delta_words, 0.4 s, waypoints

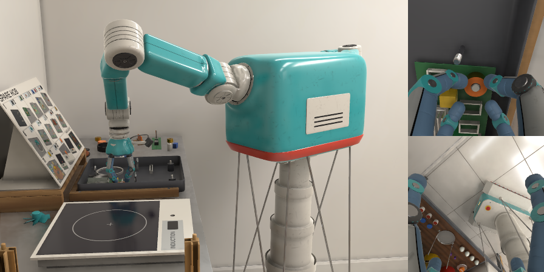R 317 368 1892, 0 100 -1, 24 -1 -97, 126, tips 0 -73 123, 72 0 123, 0 72 123, -72 0 123. L -254 448 1302, 0 100 -1, 83 0 -56, 35, tips 0 21 123, 21 0 123, 0 -27 123, -24 0 123. Base. Camera 1296, 0 24 97, 100 0 0

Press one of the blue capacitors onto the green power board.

R right 0 L right 1 up 6 tipaway 0 close 4t500501500i501500500m500505499r503500500 B500500500
